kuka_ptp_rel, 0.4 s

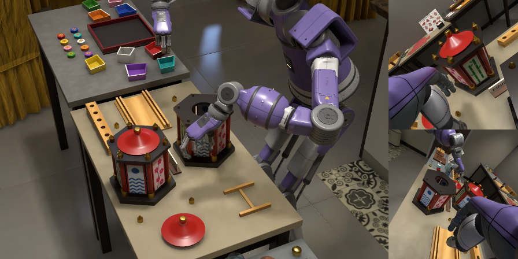R joints 140 76 -111 114 120 -61 -39, 427 -234 222, 0 0 -100, 33 94 0, 9, tips 13 37 124, 21 62 126, 4 59 126, -10 40 66. L joints 74 61 -54 120 45 -77 52, 501 234 117, -1 2 -100, -100 1 1, 63, tips 15 -8 125, 23 -86 125, 6 -86 125, -10 -40 66. Torso joints 447. Base. Camera 1036 1502 1270, -30 -73 -61, -92 39 -2

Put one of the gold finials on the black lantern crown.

R: PTP_REL {A1 0.10, A2 0.03, A3 0.04, A4 0.06, A5 -0.01, A6 -0.06, A7 0.08}
R: GRIP(8.8)
L: PTP_REL {A1 -5.64, A2 -1.43, A3 -1.88, A4 -14.58, A5 -3.12, A6 14.85, A7 -6.00}
